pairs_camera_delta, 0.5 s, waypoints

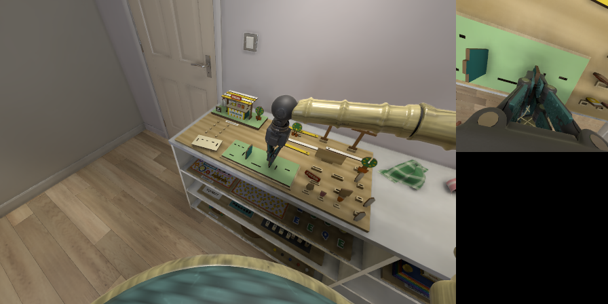R 193 16 752, 0 72 70, 85 37 -38, 5. Base. Head 9 44. Camera 629, 0 -72 -69

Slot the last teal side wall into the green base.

position x=+0 y=+9 z=+7 rotation rx=+0.0 ry=+0.0 rz=+0.7 grip=-5 | base forward=+0 left=+0 turn_left=+0.0 | head pan=+0.1 tilt=+0.0
